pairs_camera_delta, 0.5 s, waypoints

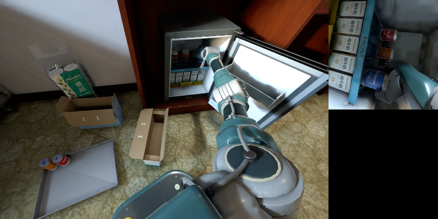R 272 -379 857, 51 -15 85, -77 -53 37, 50, tips 15 15 125, 23 81 126, 6 78 126, -10 43 56, -22 42 51. Base. Head -32 52. Camera 829, 0 -61 -79

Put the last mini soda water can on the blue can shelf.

position x=-28 y=+37 z=-46 grip=+16 thumb thumb_x=+0 thumb_y=-8 thumb_z=+0 index index_x=+0 index_y=+6 index_z=+0 middle middle_x=+0 middle_y=+10 middle_z=+0 ring ring_x=+0 ring_y=-1 ring_z=+5 little little_x=+1 little_y=-4 little_z=+5 | base forward=+0 left=+0 turn_left=+0.0 | head pan=+0.1 tilt=+0.0
